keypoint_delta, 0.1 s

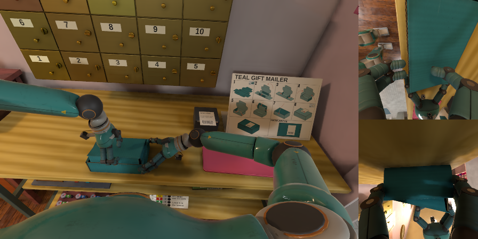R -113 609 466, -87 50 3, -3 0 -100, 126, tips 0 -76 145, 12 73 146, -12 75 145. L -211 554 426, 14 99 7, 3 -7 100, 45, tips 0 32 129, 12 -30 130, -12 -30 130. Base. Camera 651, 3 66 75, 100 -4 0

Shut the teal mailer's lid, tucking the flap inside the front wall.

R500500500500501491501501509t500528507i500469506m500486504 L505491519490505496489500486t500501500i500499500m500499500 B500500500
